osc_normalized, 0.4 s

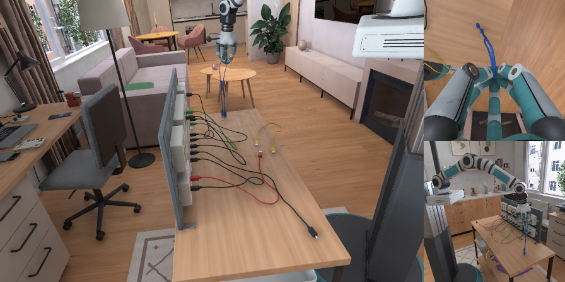R 755 -206 1116, 13 -5 -99, -7 -100 4, 2, tips 0 -9 145, 9 -3 145, 5 8 145, -5 7 146, -9 -3 146. Base. Camera 146 1029 1410, 45 -75 -48, -88 -47 -9

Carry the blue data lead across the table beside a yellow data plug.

[0.024, 0.203, -0.078, -0.002, 0.024, 0.070, 1.00, 0.000, 0.000, 0.000, 0.000, 0.000, 0.000, 0.000, 0.000, 0.000, 0.000, 0.000, 0.000, 0.000, 0.000, 0.000, 0.000, 0.000, 0.000]
